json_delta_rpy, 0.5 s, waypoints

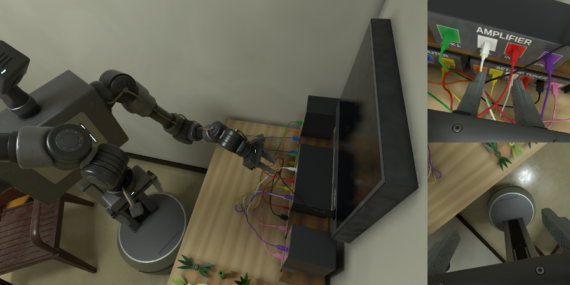R 454 40 468, 0 0 -100, 1 -100 0, 110. L 588 487 207, 70 33 -64, 43 -90 0, 36. Base. Camera 835 33 1084, -47 37 -80, 74 66 -13

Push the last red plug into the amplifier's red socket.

{"right": {"position": {"x": 0.6, "y": 0.4, "z": -0.1}}, "left": {"position": {"x": -88.4, "y": 103.0, "z": -5.4}, "rotation": {"roll": 0.2, "pitch": 0.3, "yaw": 9.7}}, "base": {"forward": 0.2, "left": 0.0, "turn_left": 0.0}}
